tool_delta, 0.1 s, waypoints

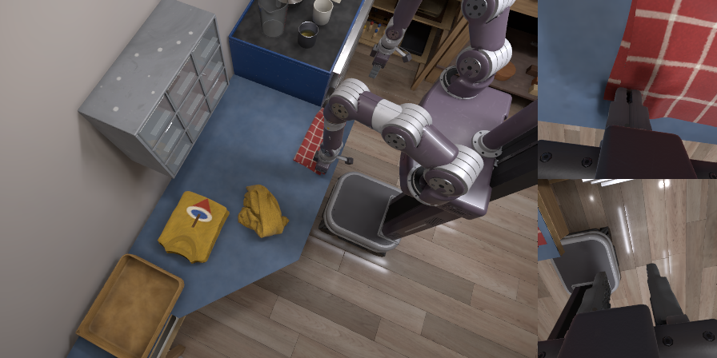R 447 1034 846, -1 100 1, 42 0 91, 44. L 225 1183 460, 1 100 0, 42 0 91, 4. Base. Camera 1957, 0 94 33, 100 0 0

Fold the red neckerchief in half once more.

R501500500500501500500 L502498501501500500503 B500500500
